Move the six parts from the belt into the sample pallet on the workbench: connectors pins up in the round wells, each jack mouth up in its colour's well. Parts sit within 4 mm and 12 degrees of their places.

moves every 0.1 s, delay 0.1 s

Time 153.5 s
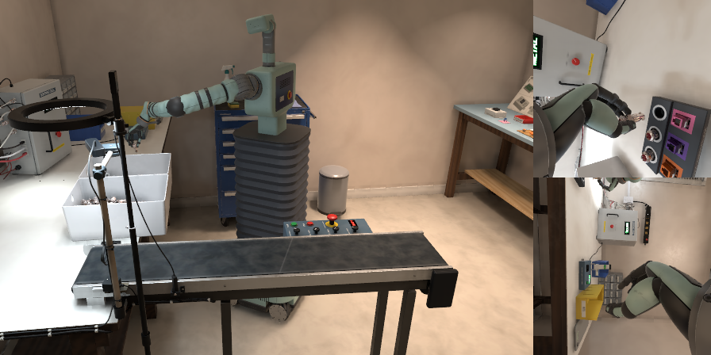C523 R410650912436561547425465443019t513517605i513561605m505537562e522637937 L330682784499592460595488472010t514474604i519452605m504451605e398620737

L501512505495501500500
L501514504494501500500
L501516503494501500500
L501516502495501501500
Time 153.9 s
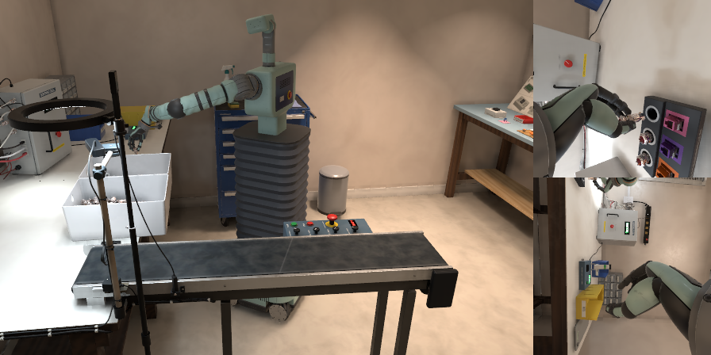C523 R410650912436561547425465443019t513517605i513561605m505537562e522637937 L330689785499587451595485472010t514474604i519452605m504451605e397624744

L503511501495501503500
L504506501495501504500t499486495
L503504501496500505500
L503504501496500506500
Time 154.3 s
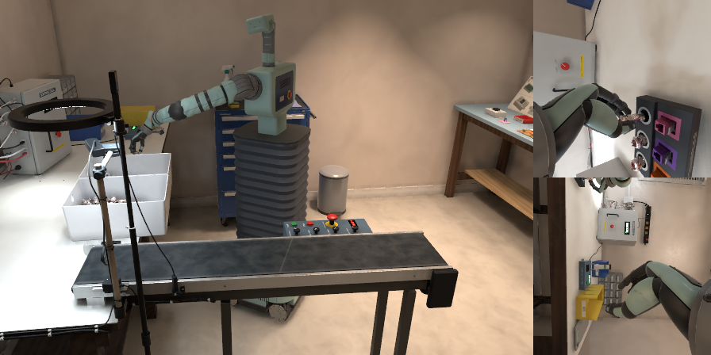C523 R410650912436561547425465443019t513517605i513561605m505537562e522637937 L331693786495584446595487472010t514474604i519452605m504451605e397627747

L503504501496500505500
L503504501497500505500
L503504501497500504500
L502505500497500504500
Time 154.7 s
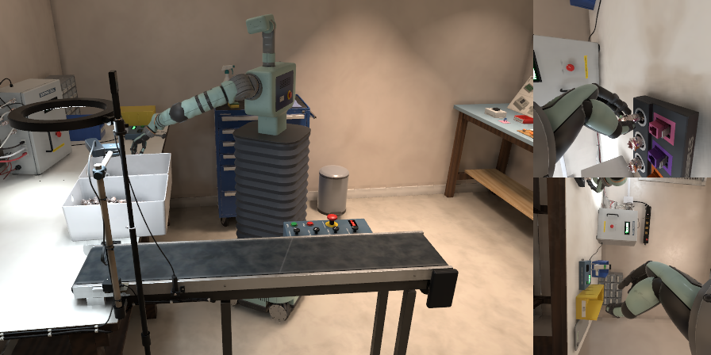C523 R410650912436561547425465443019t513517605i513561605m505537562e522637937 L331696787488580441596493472010t513474604i519452605m504451605e398630749

L502505500
L502504500499500501500
L501503500
L500502499
